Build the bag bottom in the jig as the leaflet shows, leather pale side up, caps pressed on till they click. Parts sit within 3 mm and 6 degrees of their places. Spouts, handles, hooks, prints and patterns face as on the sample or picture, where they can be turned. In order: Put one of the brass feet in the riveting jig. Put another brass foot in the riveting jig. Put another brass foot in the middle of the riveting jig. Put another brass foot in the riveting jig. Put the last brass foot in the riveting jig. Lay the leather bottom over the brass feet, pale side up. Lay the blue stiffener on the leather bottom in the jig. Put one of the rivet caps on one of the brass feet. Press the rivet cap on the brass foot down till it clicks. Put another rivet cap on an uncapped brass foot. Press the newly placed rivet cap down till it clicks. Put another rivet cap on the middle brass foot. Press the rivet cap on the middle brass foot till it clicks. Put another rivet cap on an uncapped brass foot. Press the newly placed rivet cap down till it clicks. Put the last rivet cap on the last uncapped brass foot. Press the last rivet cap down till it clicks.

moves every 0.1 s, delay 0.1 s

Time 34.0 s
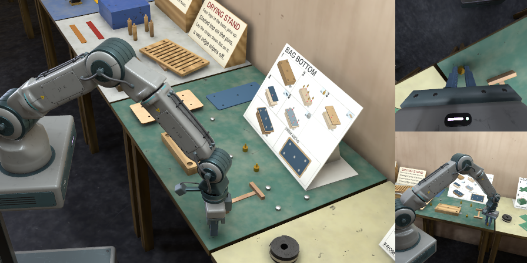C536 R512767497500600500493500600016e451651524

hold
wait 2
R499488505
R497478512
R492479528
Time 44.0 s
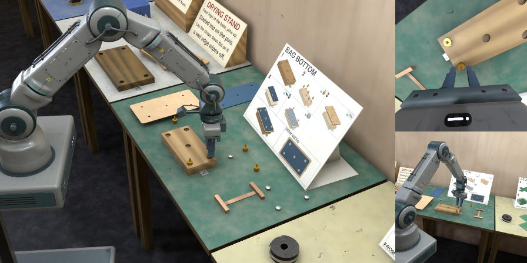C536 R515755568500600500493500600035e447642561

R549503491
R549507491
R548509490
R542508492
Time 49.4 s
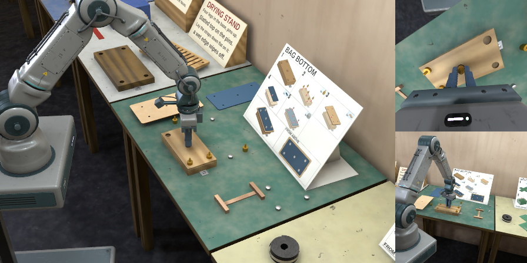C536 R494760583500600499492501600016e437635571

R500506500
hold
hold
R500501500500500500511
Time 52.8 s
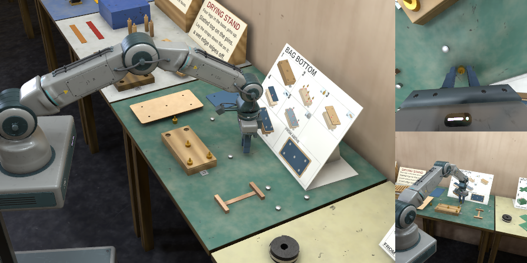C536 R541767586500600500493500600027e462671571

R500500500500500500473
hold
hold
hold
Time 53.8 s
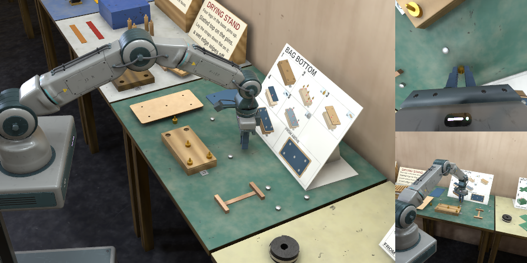C536 R537762587501600500497500600015e458662572

R454488518500514500500
R452489518500515500500
R452491519500515501500
R453491519500515501500
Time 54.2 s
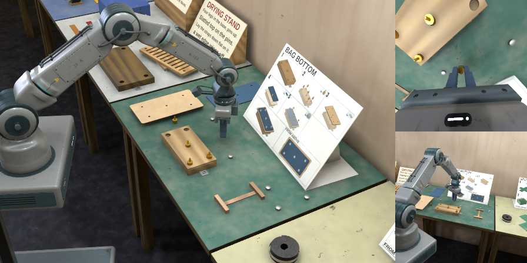C536 R518757595501600500518500598015e445646578

R453490519500515501500
R455490517500514500500
R465493514500511500500
R477496509500507500500
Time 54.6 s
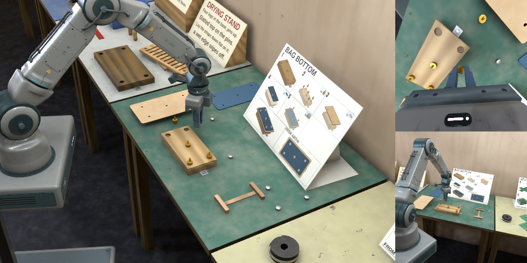C536 R500753602501600500537500593015e435637582

R488498505500504501500
R495498502
R498499501
hold
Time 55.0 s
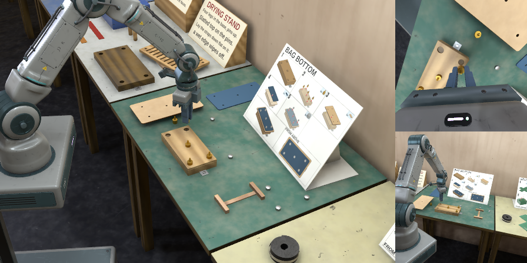C536 R493752605500600500544500590015e430634584

hold
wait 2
R499509500
R499518501
R499519501
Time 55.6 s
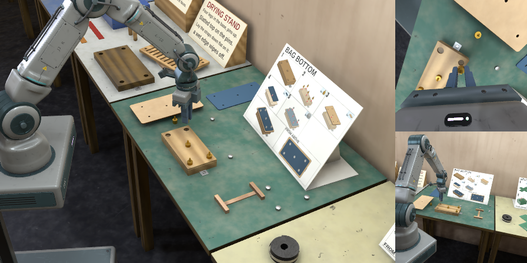C536 R493755605500600500544500590015e432636585

R499514501
R500511500
R500510500
R500507500
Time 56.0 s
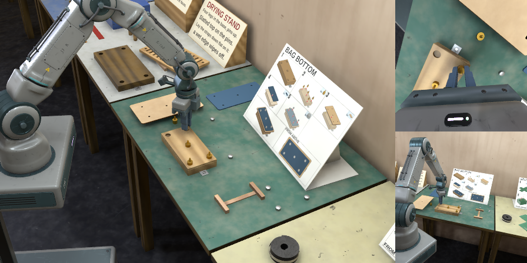C536 R493761605500600500544500590015e434639586

hold
hold
R500502500500500500511
hold
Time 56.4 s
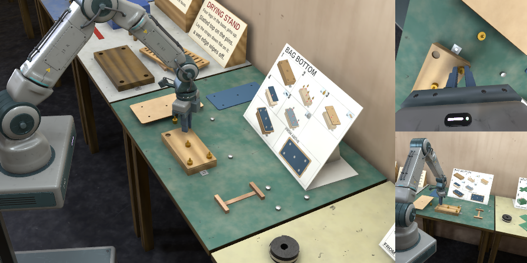C536 R493761605500600500544500590015e434639586

hold
hold
R500494501
R499481503
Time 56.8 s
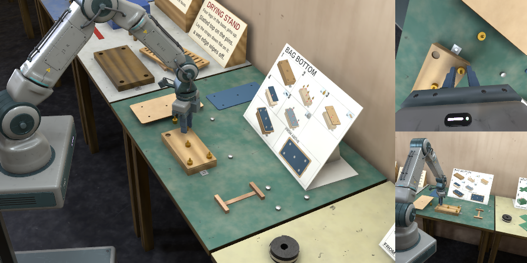C536 R493761606500600500544500590026e434639586

R494476511500504500509
R486485523500512500500
R483498532500517500500
R482506533500518500500
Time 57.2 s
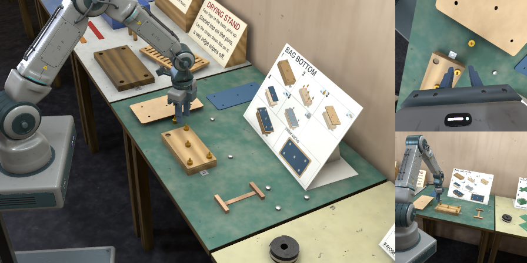C536 R488755615500600500557500582035e427636590

R484509528500516500500
R488509521500512500500
R493506514500508500500
R497503506
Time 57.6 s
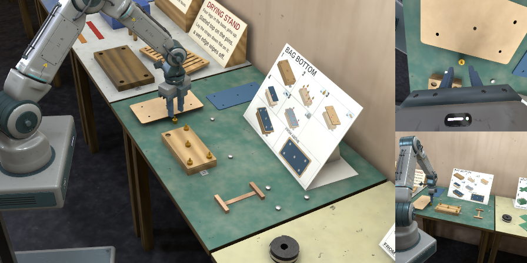C536 R483758624500600500571500570035e424638597

R499501502500501500500
hold
R499500500
hold
R500500500
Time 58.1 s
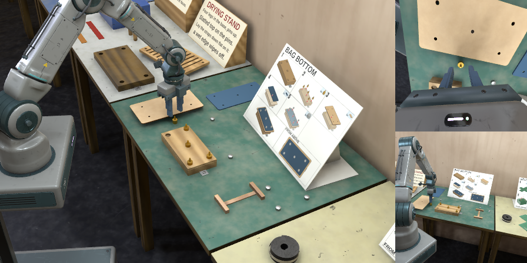C536 R482758625500600500572500570035e424638598

hold
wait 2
R500510500500500500496
R500519500500500500491
R501521500
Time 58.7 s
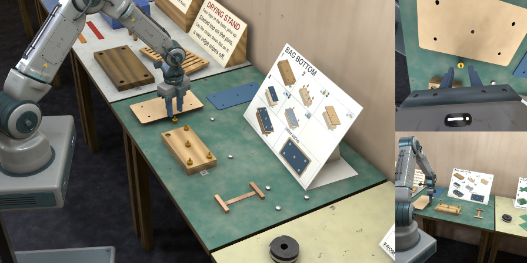C536 R482761625500600500572500570026e426641599

R500517499
R500510499
hold
R500500500
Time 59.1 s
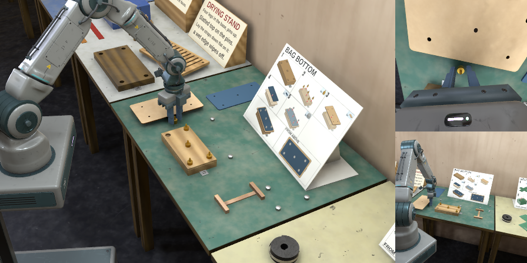C536 R482768625500600500572500570026e428643600

R500500500500500500473
hold
hold
hold
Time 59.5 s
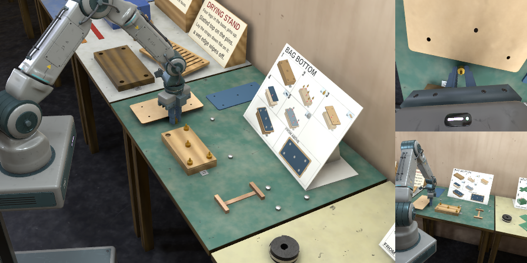C536 R482768625500600500572500570016e428643600

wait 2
R499488496
R498477490
R495475475
R494479461
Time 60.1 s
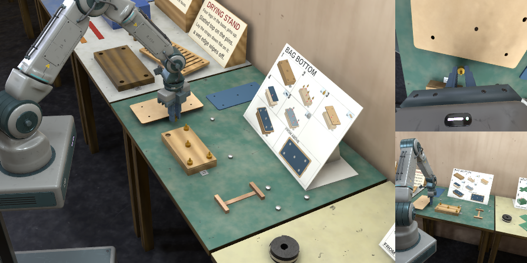C536 R482761622500600500572500570016e425637595

R493482454
R492484454
R494488464
R497492476
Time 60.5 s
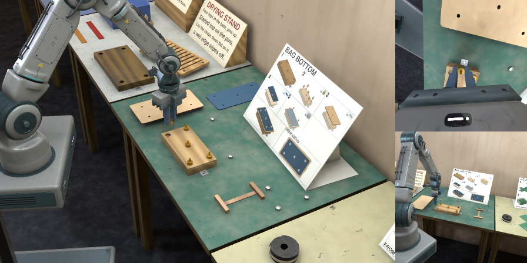C536 R479754603500600500572500570016e421629584

R498495487
R499498494
hold
R500500500
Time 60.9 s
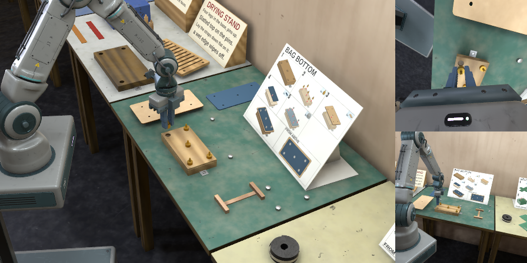C536 R478752598500600500572500570016e421627582

hold
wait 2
R500509500
R499517501
R499519501
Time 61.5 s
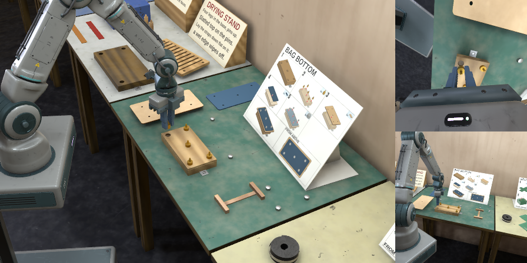C536 R478755598500600500572500570016e423629583

R500515500
R500512499
R500510500
hold
